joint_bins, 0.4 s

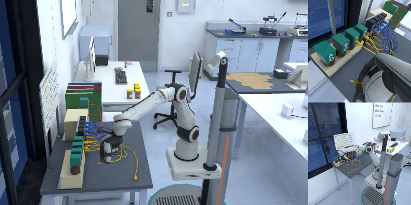R joints -37 19 84 -50 88 98, 604 315 123, 15 34 -93, 28 -91 -29, 0, tips 25 54 154, 28 80 156, 9 64 89, -14 61 80, -31 59 72. Torso joints 347. Base. Camera 560 1735 1109, -14 -91 -40, -99 13 4

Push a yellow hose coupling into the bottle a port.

133 153 82 124 167 142 0 128 128 128 128 128 128 128 128 128 128 128 128 128 128 128 128 128 128 128
